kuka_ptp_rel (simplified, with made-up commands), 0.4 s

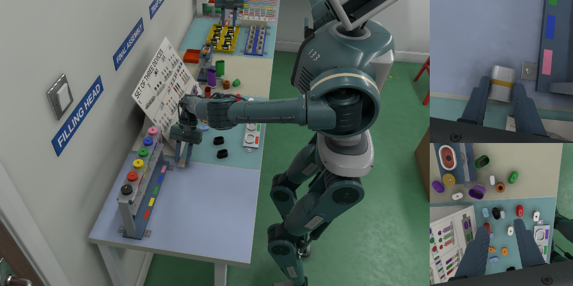R joints 133 72 -124 99 -77 96 104, 419 -419 317, -1 -1 -100, -99 -17 1, 32. L joints 78 -1 -119 59 77 -84 154, 511 87 22, 9 48 -87, 100 -8 6, 28. Torso joints 450. Base. Camera 244 996 991, 12 -72 -69, -99 -16 0

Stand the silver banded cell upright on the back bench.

R: PTP_REL {A1 -0.07, A2 0.01, A3 -0.03, A4 0.01, A5 -0.03, A6 -0.09, A7 -0.01}
L: PTP_REL {A1 3.51, A2 14.52, A3 5.81, A4 17.38, A5 0.74, A6 8.57, A7 2.64}
L: GRIP(21.8)
